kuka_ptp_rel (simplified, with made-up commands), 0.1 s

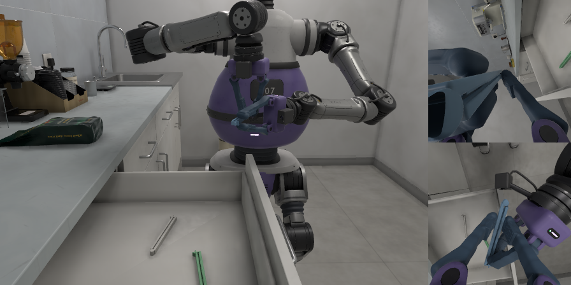R joints 85 24 -77 84 -89 101 -95, 518 -107 270, -9 5 -99, 42 91 0, 11. L joints 49 13 -68 88 -13 -16 -28, 589 -126 261, 64 -77 0, 0 0 -100, 9. Torso joints 237. Camera 1266 -204 431, -95 1 -31, 2 100 0

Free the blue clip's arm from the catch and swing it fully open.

R: GRIP(20.7)
L: GRIP(0.1)
